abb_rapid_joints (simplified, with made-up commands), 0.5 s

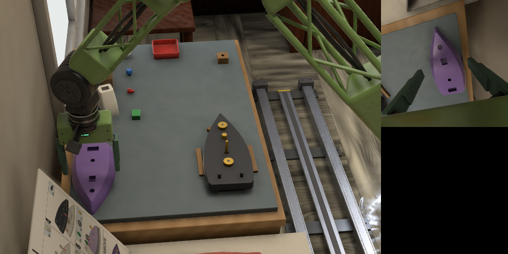R joints -18 39 102 0 38 -111, 817 246 76, 0 0 -100, 78 63 0, 104. Torso joints 586. Base. Camera 70 962 1054, 42 -63 -65, -83 -55 0
MoveAbsJ [-18.0,39.4,102.3,0.2,38.4,-111.4], v10, fine, tool0;
g_MoveTo 103.7;
Set_torso [585.7];
Set_base [0.0,0.0,0.0];

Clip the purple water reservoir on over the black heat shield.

MoveAbsJ [-18.0,39.8,102.5,0.2,37.6,-111.4], v20, fine, tool0;
Set_base [0.0,-0.1,0.0];
